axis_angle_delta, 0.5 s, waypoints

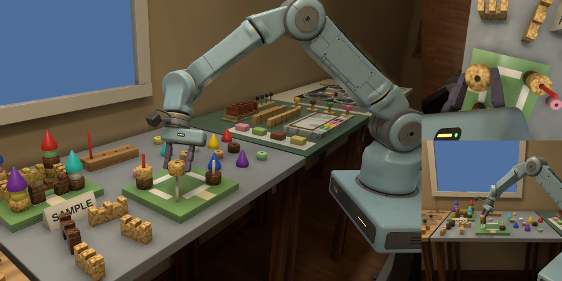R 674 127 115, 16 48 -86, 95 -31 0, 41. Camera 609 892 439, -4 -94 -33, -100 4 1

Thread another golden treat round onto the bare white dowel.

position: 0.1 0.1 -2.4; rotation: 0.48 -0.78 -0.39 0.2; gripper: 3.8
